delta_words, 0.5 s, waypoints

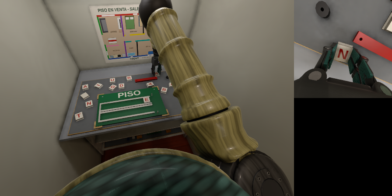R 84 613 866, 0 100 0, -93 0 -38, 44. Head -25 48. Camera 649, 0 74 67, 100 0 0

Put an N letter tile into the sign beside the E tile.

R left 1 up 36 near 16 cw 1 close 3
